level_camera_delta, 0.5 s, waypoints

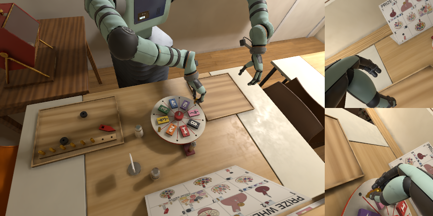R 207 594 455, 2 100 -5, 66 -5 -75, 5, tips 12 31 105, 18 49 105, 3 50 105. L 436 514 530, -27 96 -12, -40 1 92, 57, tips 13 -4 104, 18 -74 105, 4 -74 105. Base. Camera 706, 5 83 55, 100 -7 0

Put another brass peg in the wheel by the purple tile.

R510513503499498499495t501512496i500493497m500497499 L500500500500500500501t500500500i500500500m500500500 B500500500
